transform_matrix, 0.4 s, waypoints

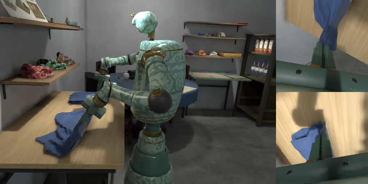R 399 -294 988, 26 2 -96, -96 0 -26, 2. L 390 335 985, 63 0 -78, -78 -2 -63, 3. Base. Camera 174 1282 1397, -5 -96 -26, -100 4 5
right matrix: 0.007 -0.965 0.263 0.399 -1.000 -0.003 0.017 -0.294 -0.016 -0.263 -0.965 0.988; gripper: 0.002
left matrix: 0.015 -0.777 0.629 0.390 -1.000 -0.020 -0.001 0.335 0.014 -0.629 -0.777 0.985; gripper: 0.003
base: 0.000 0.000 0.000

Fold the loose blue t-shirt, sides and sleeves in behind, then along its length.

right matrix: 0.005 -0.988 0.157 0.353 -1.000 -0.002 0.019 -0.294 -0.018 -0.157 -0.987 0.936; gripper: 0.000
left matrix: 0.016 -0.835 0.549 0.343 -1.000 -0.016 0.004 0.335 0.005 -0.549 -0.836 0.933; gripper: 0.000
